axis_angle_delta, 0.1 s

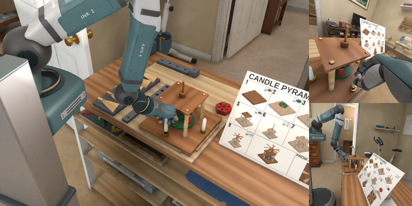R 334 -277 114, 39 6 -92, 24 -97 3, 6, tips 15 35 124, 24 55 125, 7 57 125. Base. Camera -418 -545 843, 72 30 -63, 38 -92 -1

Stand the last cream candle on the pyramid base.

position: 0.0 0.0 -0.1; rotation: -0.13 0.76 0.64 2.3; gripper: 0.0; thumb: 0.0 1.1 -0.3; index: -0.1 -0.4 -0.2; middle: 0.0 -0.6 -0.3
base: 0.0 0.0 0.0
